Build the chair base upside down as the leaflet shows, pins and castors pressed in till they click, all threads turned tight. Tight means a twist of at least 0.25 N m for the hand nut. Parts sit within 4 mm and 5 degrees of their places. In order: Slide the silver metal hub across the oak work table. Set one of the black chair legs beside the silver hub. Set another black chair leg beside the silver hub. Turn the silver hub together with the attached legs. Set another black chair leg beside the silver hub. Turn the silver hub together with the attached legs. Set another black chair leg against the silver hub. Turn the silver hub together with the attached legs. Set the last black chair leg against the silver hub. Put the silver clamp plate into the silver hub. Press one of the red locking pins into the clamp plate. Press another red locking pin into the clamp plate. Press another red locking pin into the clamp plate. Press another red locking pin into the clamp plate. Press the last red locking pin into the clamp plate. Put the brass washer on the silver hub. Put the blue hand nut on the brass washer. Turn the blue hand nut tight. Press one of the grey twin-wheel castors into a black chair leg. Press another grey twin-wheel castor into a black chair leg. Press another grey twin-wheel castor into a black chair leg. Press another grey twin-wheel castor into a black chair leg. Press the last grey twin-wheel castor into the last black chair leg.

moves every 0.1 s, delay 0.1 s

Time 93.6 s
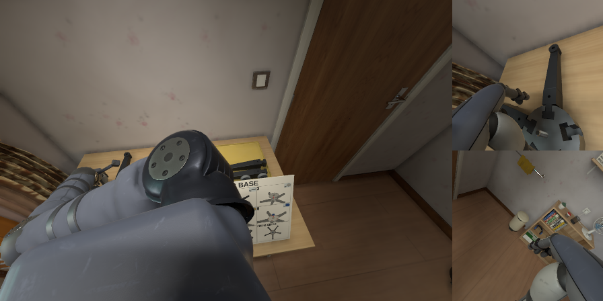C548 R621559191500600500595500531096t515488623i521606624m504606625r487607622l472604602e549505118 L362672355500600500568500426096t515509624i524398626m506397626r490460566l479461560e412587274 E572548

L518496529500502499500t500486501i500509500m500511500e509521511
L527495544500504499500t500487500i500509499m500511499e514530519
L531494551500505499500t500490499i500509499m500511499e511525527
L533494555500505499500t500489500i500510500m500512500e507514534
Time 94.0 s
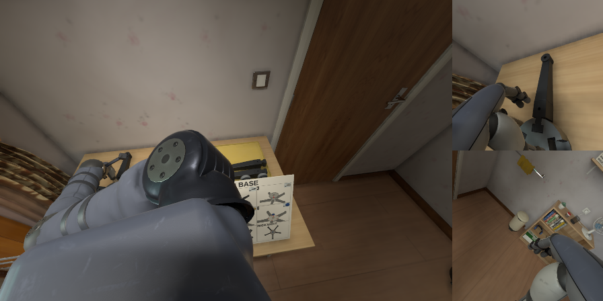C548 R621559191500600500595500531096t515488623i521606624m504606625r487607622l472604602e549505119 L368671366501600500565500424074t515496625i524407626m506408625r490460566l479461560e416594280 E572548

L532493554500505499500t500488500i500512500m500512500e509514537
L533493552500505499500t500495500i500512500m500510500e510513539
L535492551500505499500t500497500i500505500m500505500e509507538
L541491547500506499500t500498500i500504500m500503500
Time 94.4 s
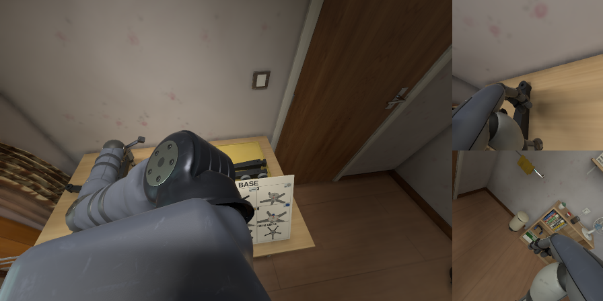C548 R621559191500600500595500531096t515488623i521606624m504606625r487607622l472604602e549505119 L385667391503600500559498419047t515484624i524423625m506423625r490460566l479461560e421601298 E572548

L547492541499506499500t500496500
L552492534500506499500t501483497i499509498m500508498r500499498l500500498
L555491529500506498500t500496500i500503500m500502500r500499500l500500499
L557490524500506498500t500503500i500499500m501499500r500500501l501500500
